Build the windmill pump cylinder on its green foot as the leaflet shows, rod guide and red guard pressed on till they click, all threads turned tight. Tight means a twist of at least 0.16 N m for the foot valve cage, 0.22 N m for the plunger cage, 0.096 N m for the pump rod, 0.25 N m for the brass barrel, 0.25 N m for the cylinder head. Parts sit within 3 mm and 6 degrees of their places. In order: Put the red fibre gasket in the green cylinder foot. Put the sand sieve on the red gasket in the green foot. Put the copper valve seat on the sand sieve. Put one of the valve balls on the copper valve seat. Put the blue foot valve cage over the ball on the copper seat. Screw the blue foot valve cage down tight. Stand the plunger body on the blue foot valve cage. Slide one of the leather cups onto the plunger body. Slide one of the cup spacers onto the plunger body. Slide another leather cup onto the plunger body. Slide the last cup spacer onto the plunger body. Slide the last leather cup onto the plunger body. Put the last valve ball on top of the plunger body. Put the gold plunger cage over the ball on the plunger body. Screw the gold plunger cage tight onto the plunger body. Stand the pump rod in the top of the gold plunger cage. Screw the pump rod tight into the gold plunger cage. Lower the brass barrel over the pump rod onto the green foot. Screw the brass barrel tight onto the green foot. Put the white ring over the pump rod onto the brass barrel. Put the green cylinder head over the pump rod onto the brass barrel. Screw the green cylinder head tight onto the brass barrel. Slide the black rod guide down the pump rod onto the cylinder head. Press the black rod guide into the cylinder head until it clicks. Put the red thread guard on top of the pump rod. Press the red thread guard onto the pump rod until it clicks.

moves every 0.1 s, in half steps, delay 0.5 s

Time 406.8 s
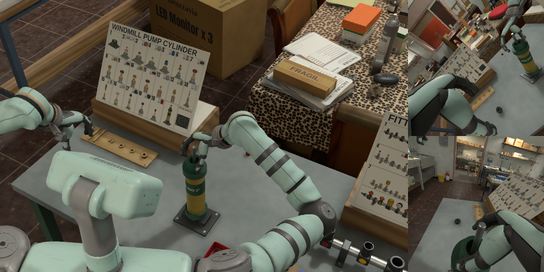C544 R491736475455585472447500585055t513505605i520572605m505572605e568729418 L421702461500600500452500412063t512499604i520423605m506423605e341685429

Rt499509500i500491500m500492500
Rt500511500i500488500m500488500
Rt500511500i500489500m500488500
Rt500505499i500498500m500498499
Rt501516497i499494499m500494498
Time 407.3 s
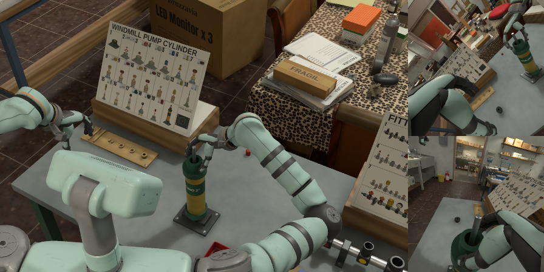C544 R494736474455584472447500585053t513507605i520572605m505572605e570729415 L421702461500600500452500412063t512499604i520423605m506423605e341685429

Rt502527492i499489497m500490496
Rt502527492i499488497m500488496
R500496498500504500500t502529491i499484496m499485495
R502496496500528500500
R502496494500552500500t502528491i498484497
R502496494500562500500
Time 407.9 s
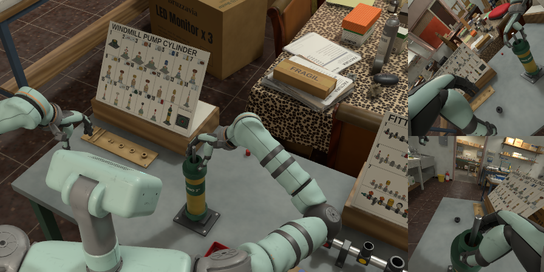C544 R493736474455584471447500585038t513514605i520564605m505565605e570729415 L421702461500600500452500412063t512499604i520423605m506423605e341685429

R504496494502566500500e518480481
R504498494502566500500
R504498494500566500500t509527492m499483495
R506498494500568500500
R508498495502566500500t513527492m499481494
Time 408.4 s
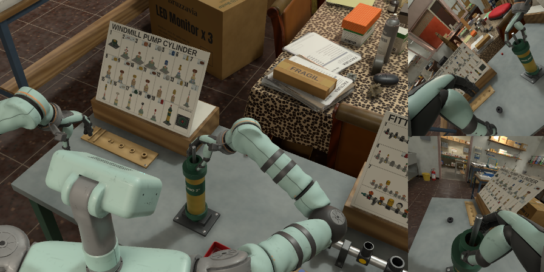C544 R493736474451584478460500592036t512516604i521564605m505565605e573727412 L421702461500600500452500412063t512499604i520423605m506423605e341685429

R510496495502542500500t515527492
R516496495502518500500t506526492m498482494
R519496493
hold
R508498495500500500500
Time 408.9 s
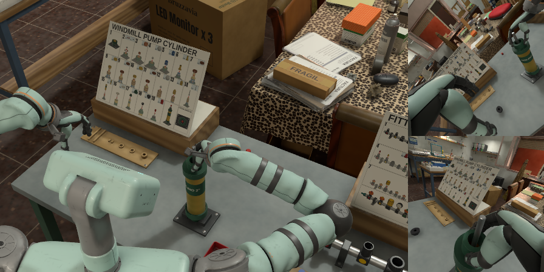C544 R492736473448585513525501597035t504517603i522562606m506567606e574720413 L420702461500600500453500412063t512499604i520423605m506423605e341685429

hold
hold
hold
R502496496500500500500
hold
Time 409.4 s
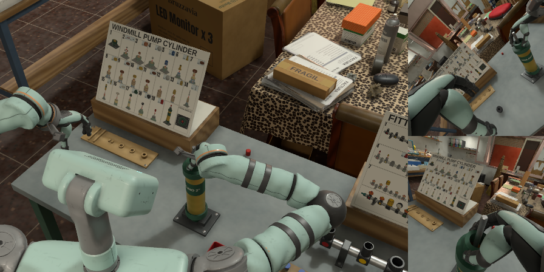C544 R491736474451584522541500591033t510518604i521560605m508567606e572718416 L420702461500600500453500412063t512499604i520423605m506423605e341684429

hold
hold
R500496496500500500500
hold
hold
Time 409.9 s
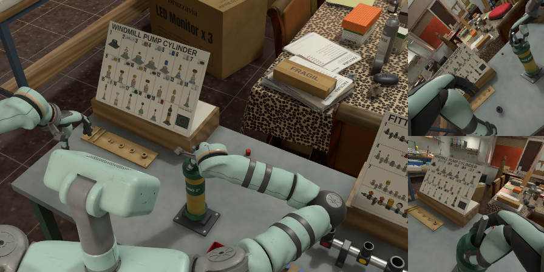C544 R491736474450584521539500592032t509519604i520560605m507566606e572718416 L420702461500600500452500412063t512499604i520423605m506423605e341684429

R502498496
hold
Rt504514497i499494499m499490498
Rt500501500i500499500m500499500
Rt500499500i500501500m500501500
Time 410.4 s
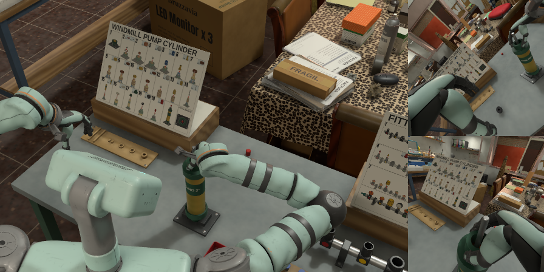C544 R490736474450584520538500592032t508519604i520560605m506566606e571718417 L421702461500600500452500412063t512499604i520423605m506423605e341685429

Rt500499500i500501500m500501500
Rt500498500i500502500m500501500
Rt500498500i500502500m500502500
Rt502492500i499507500m499506499
Rt503493500i499508499
Rt504495501i500506500m499502500
Ri500502500m499498500
Rm500496500
Rt501500500i500499500
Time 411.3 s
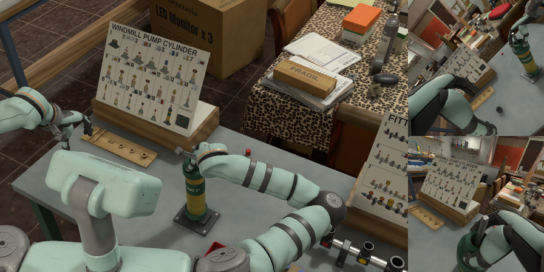C544 R491736474450584521538500592039t508515604i520564605m507570606e571718417 L421702461500600500452500412063t512499604i520423605m506423605e341685429

Rm500498500
hold
hold
R512498497500474498500
R524498498498438498500
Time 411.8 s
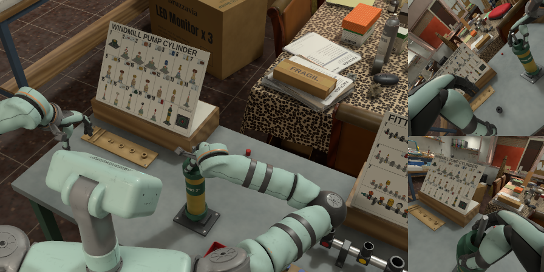C544 R491736474450584521539500592049t512509605i520570605m505571605e571718417 L421702461500600500452500412063t512499604i520423605m506423605e341685429

R524496502500420500500
R516494505502418502500e505528484
R507496507502416502500e487534511
R502496504500422502500e473526532
R500496502500452500500
R498496498502484500500i500498500
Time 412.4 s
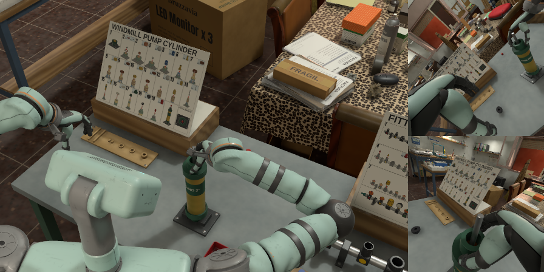C544 R494737473447585504509501600048t512509604i520570605m505570605e575720411 L421702461500600500452500412063t512499604i520423605m506423605e341685429

hold
hold
R502496496500500500500
hold
Rt500505500i500499500m500494500
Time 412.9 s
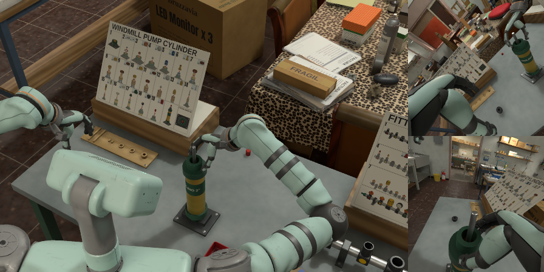C544 R496736474454584473450500587049t512509604i520571605m505570605e573726413 L421702461500600500452500412063t512499604i520423605m506423605e341685429

Rt500511500m500489500
Rt500503500i500498500m500499499
Rt501509499i499493500m500496498
Rt502516496i499488499m500491497
Rt502523493i499485498m500488496
